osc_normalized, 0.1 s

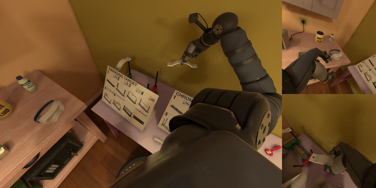R 334 -523 335, 14 40 -90, 55 -79 -27, 18, tips 15 23 124, 15 69 125, 6 45 63, -10 43 56, -22 42 51. L 427 331 277, 20 -79 -58, -97 -25 1, 38, tips 15 -20 124, 24 -73 126, 6 -73 125, -10 -40 66, -21 -39 59. Base. Head -40 54. Camera 105 -47 710, 45 -37 -81, -64 -76 0

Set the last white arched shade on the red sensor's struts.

[0.018, 0.015, -0.025, 0.002, -0.020, 0.042, 0.93, 0.000, 0.000, 0.000, 0.000, 0.000, 0.000, 0.000, 0.000, 0.000, 0.000, 0.000, 0.000, 0.000, 0.000, 0.000, 0.000, 0.000, 0.000, 0.000, 0.000, 0.000, 0.21, 0.000, 0.000, 0.000, 0.000, 0.000, 0.000, 0.000, 0.000, 0.000, 0.000, 0.000, 0.000, 0.000, 0.000, 0.000, 0.000, 0.000, 0.000, 0.000, 0.000]
